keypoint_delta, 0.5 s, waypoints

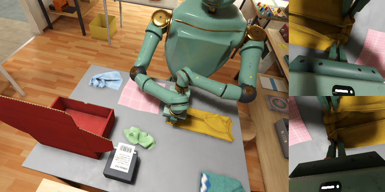R 198 767 441, 3 99 16, 97 1 -24, 8. L 230 766 536, -7 97 -24, -97 -1 24, 7. Base. Camera 784, 5 79 62, 100 -6 0

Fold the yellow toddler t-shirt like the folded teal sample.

R529450489506500501498500503 L529450489506500501498500503 B500500500
